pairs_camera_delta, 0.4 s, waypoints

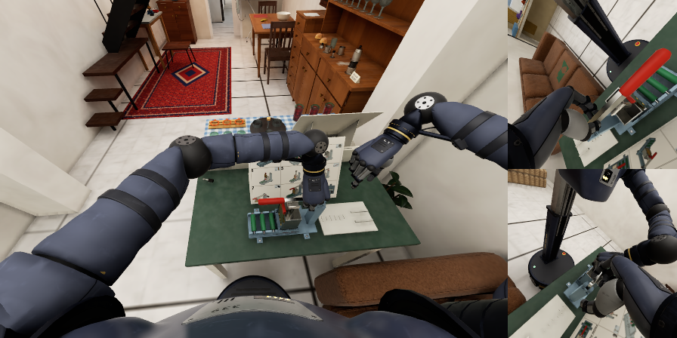R 321 37 499, 2 71 70, -91 31 -29, 31, tips 15 15 124, 15 79 126, 6 43 74, -10 40 66, -21 39 59. L 184 104 584, 21 39 90, -1 -92 40, 6, tips 16 -35 124, 23 -56 125, 7 -56 125, -10 -43 56, -22 -42 51. Base. Head -1 52. Camera 1525, 0 -62 -78

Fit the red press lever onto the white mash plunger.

R: position x=-1 y=+0 z=+0 grip=+1 thumb thumb_x=+0 thumb_y=+0 thumb_z=+0 middle middle_x=+0 middle_y=+0 middle_z=-1 ring ring_x=+0 ring_y=+0 ring_z=+0 little little_x=-1 little_y=+0 little_z=+0 | L: position x=-1 y=+5 z=-3 rotation rx=+0.1 ry=+0.1 rz=+0.0 grip=-6 thumb thumb_x=+1 thumb_y=-21 thumb_z=-9 index index_x=-2 index_y=+11 index_z=-4 middle middle_x=-1 middle_y=+10 middle_z=-5 ring ring_x=+0 ring_y=+0 ring_z=+0 little little_x=+0 little_y=+0 little_z=+0 | base forward=+0 left=+0 turn_left=+0.0
